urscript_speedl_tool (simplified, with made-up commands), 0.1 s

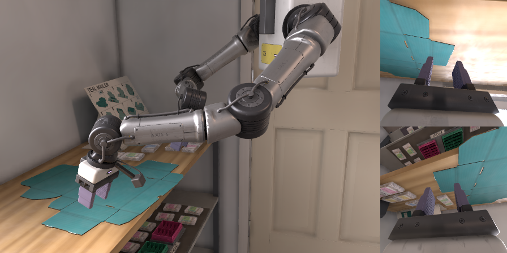R -47 387 1220, -31 94 15, -44 0 -90, 44. L -245 386 812, -31 94 15, -44 0 -90, 44. Base. Camera 483, -1 26 97, 100 2 0

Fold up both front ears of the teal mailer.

right: speedl(in_tool([0.038, 0.001, 0.105, 0.00, 0.00, 0.00]), a=5)
right: rq_move(137)
left: speedl(in_tool([0.038, 0.001, 0.104, 0.00, 0.00, 0.00]), a=5)
left: rq_move(136)
set_base([0.000, 0.000, 0.00])
